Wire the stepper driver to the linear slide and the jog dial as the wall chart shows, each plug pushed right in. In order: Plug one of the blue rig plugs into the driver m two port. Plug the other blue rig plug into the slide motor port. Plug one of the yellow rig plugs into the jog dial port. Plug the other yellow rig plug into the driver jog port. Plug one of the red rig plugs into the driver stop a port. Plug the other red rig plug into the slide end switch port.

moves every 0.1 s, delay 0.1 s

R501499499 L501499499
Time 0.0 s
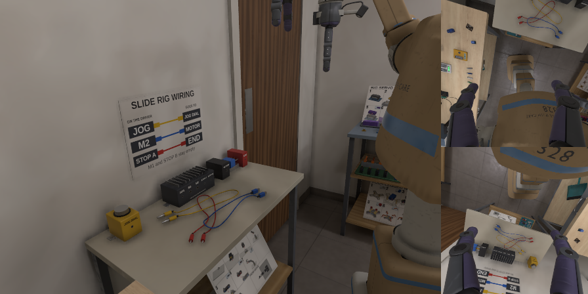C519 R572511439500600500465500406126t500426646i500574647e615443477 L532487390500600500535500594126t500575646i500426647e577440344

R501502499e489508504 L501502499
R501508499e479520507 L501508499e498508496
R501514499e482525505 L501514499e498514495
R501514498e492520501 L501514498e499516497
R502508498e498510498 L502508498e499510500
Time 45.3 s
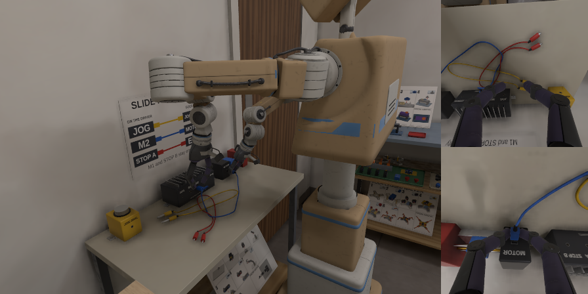C519 R506628534460586530442501419009t500487645i500513646e572540544 L476599449485598512439500421030t500524646i500477647e476511393

R498499503
R497498504
R497498505
R496498505
R497499505 L501499500
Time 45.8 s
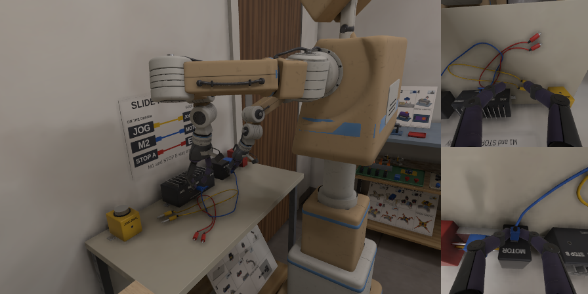C519 R504628535460587530442501418009t500487645i500513646e571540543 L476598449484598512439500421030t500524646i500477647e476511393

R496499506
R495498507
R494498507
R493498508
hold
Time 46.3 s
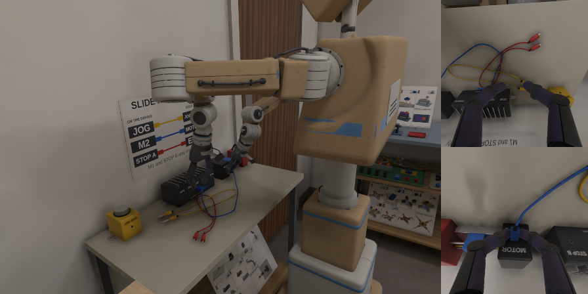C519 R502628536460587529442501418009t500487645i500513646e571539542 L476598448484598512439500421030t500524646i500477647e476511393

hold
R501499502
R505499500
R505499499
hold
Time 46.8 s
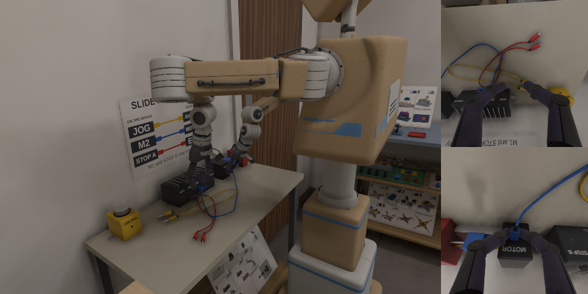C519 R502628536459586530442501419009t500488645i500513646e571540542 L476599449485598512439500421030t500524646i500477647e476511393

hold
hold
Lt500507503i500493502
Lt500521505i500476504
Lt500537503i500464503
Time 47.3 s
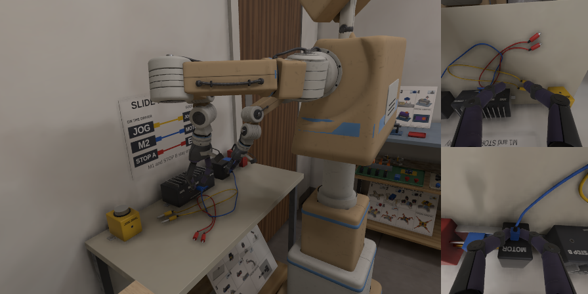C519 R503628536459586530442501419009t500488645i500513646e571540543 L476599448485598512439500421033t500525647i500476647e476511393

Lt500540498i500458498
Lt500526496
Lt500515496i500484496
Lt500507498
hold
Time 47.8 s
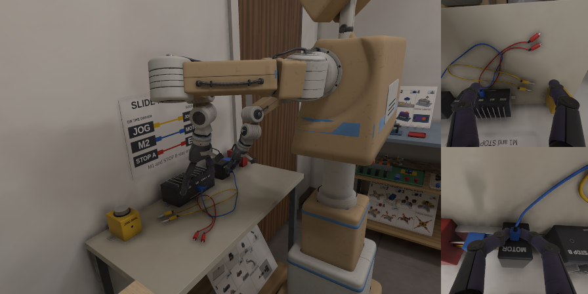C519 R503628536459586530442501419009t500488645i500513646e571540543 L476599448485598512439500421126t500572647i500428648e476511393

Rt500518492i500474487 L502499500500499500500t500495500i500505499
R502499501t500506498i500491497 L499501501500496501500t500487500i500512500
R501499501t500499500i500501500 L496504502500491501500i500511500
Rt500497500i500503500 L493507503500487501500t500490499i500511499
R501499501t500495500i500504500 L490509504501484501500t500493500i500511500
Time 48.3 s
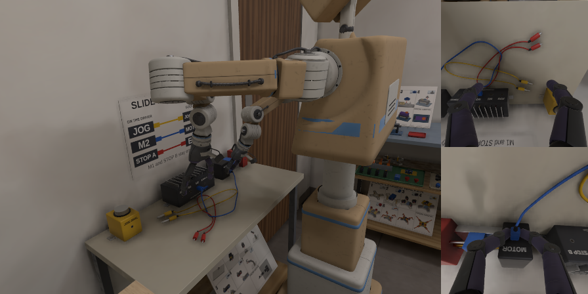C519 R503628536459586530442501419012t500487646i500515646e571540543 L475600449483598511444500417110t500564646i500437647e475512394

R502499501t500493500i500505500 L488509505501482501500t500494500i500511500
Ri500505500 L489509505500482501500t500495500i500512500
Ri500502500 L489510504500481501500t500494500i500512497
R503496499e498496498 L489510504501481501500t500493500i500512492
R507488496e498491503 L489510504501482501500t500492500i500514485
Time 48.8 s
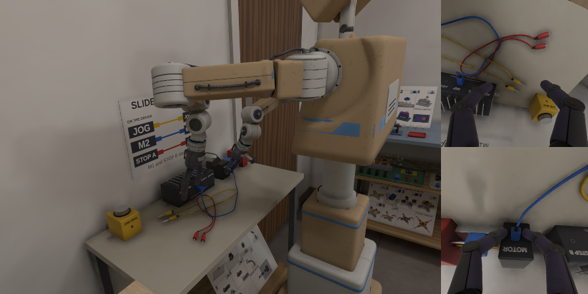C519 R503628536459586530442501419025t500479646i500521646e571540543 L469605451480598506469500405086t500555646i500452647e475516400

R513478493 L489509504500482502500t500492498i500511487
R523472498499500499500 L489510504500482502500t500492494i500510492
R533471506498500497500 L489509505500481501500t500492491i500510497
R540475516497501496500 L489510505500481501500t500489488i500506499
R543481523496501495500 L489509505500482502500t500489490i500505500
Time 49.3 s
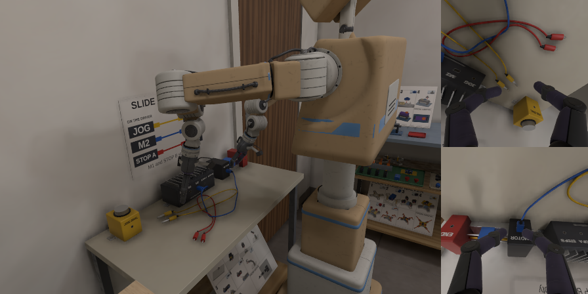C519 R511618536460587529442501418026t500479646i500521646e574534551 L462612453477597499506500400050t500540641i500473631e475520407

R545484527496501494500e524481534 L489510505500482502500t500491493i500505500
R546485528496501494500e525474532 L488509505500482501500t500493497i500504500
R545485526496501494500e527472530 L489509504500482501500t500495499
R546485526496501494500e532476529 L489510504500482502500t500495500
R546485527496501494500e537480528 L489509504500482502500i500501500
